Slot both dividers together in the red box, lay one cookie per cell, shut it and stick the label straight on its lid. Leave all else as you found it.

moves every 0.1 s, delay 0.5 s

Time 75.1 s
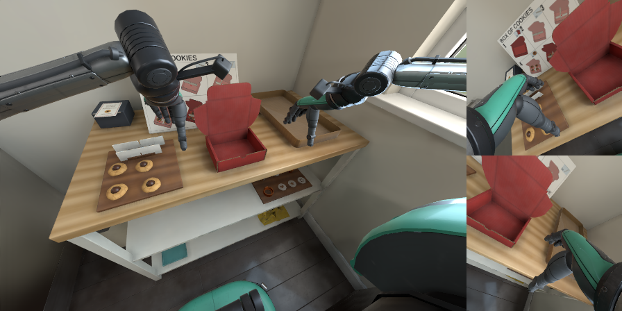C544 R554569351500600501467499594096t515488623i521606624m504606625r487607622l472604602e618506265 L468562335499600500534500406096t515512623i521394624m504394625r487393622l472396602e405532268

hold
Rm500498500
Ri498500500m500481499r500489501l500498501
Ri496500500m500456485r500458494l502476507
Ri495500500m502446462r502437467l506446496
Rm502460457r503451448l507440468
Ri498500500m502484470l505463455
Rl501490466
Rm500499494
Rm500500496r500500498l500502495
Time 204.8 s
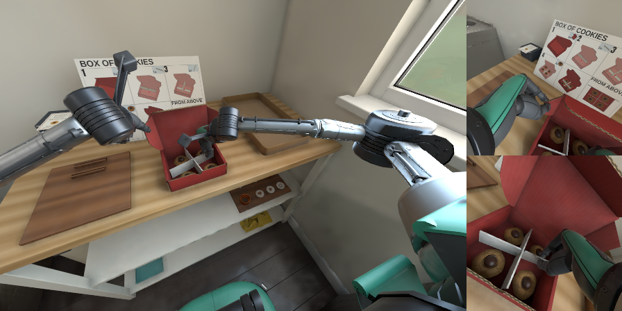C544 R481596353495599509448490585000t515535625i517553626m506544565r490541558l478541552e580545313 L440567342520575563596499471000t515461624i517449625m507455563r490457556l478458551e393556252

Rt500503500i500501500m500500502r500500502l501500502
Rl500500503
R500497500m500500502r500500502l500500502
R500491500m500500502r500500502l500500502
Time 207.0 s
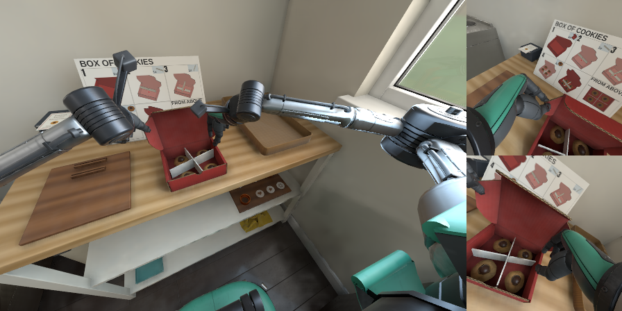C544 R491576353475597505466486593017t515524625i516569626m507544574r490540566l479539560e596539305 L440567342520575563596499471000t515461624i517449625m507455563r490457556l478458551e393556252

R510488518495513516500
R506490517495512515500
R498495515497508510500
R490500511499504505500e491500509
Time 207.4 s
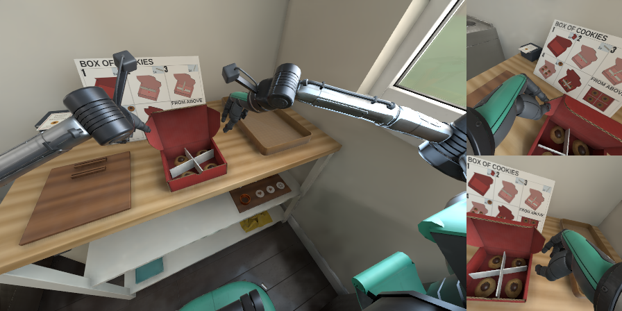C544 R499565357452587504489489599018t515524625i515569626m507544574r490540566l479539560e605538298 L440567342520575563596499471000t515461624i517449625m507455563r490457556l478458551e393556252

R490502506
R496500502500501500500
R500499500
hold
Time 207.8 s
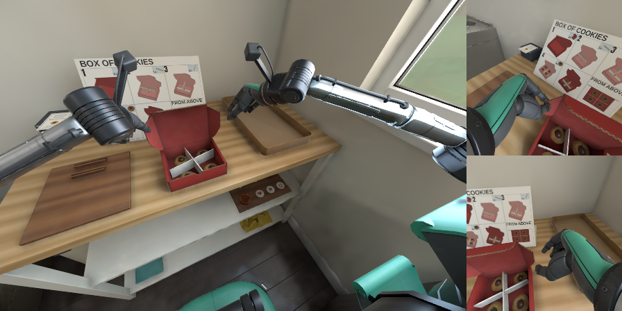C544 R502560365434575509509497600018t515524625i515569626m507544574r490540566l479539560e606539297 L440567342520575563596499471000t515461624i517449625m507455563r490457556l478458551e393556252

R500500500
hold
hold
hold
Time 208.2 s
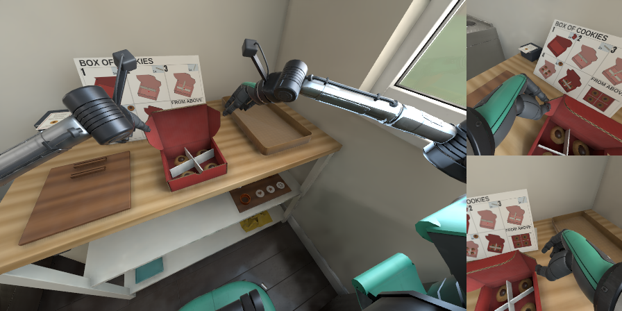C544 R499560367433573510512498599018t515524625i515569626m507544574r490540566l479539560e604538299 L440567341520575563596499471000t515461624i517449625m507455563r490457556l478458551e393555252

R497501499499503500500
R493503498498506499500
R489505497498508499500
R487506498499508499500
R487508500
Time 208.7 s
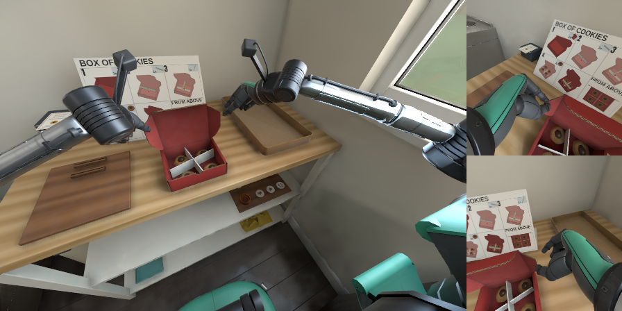C544 R499560367433573510512498599018t515524625i515569626m507544574r490540566l479539560e604538299 L440567341520575563596499471000t515461624i517449625m507455563r490457556l478458551e393556252

R488509502
R493506502
hold
hold
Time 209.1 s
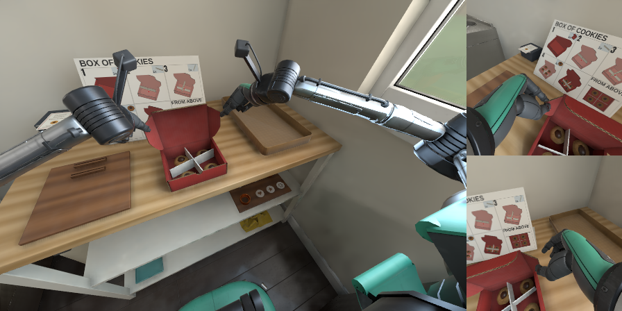C544 R496562367434574514520500598018t515524625i515569626m507544574r490540566l479539560e599540303 L440567341520575563596499471000t515461624i517449625m507455563r490457556l478458551e393556252

hold
Rt500507500i500494500
hold
Rt500507500i500494500 Lt505479492
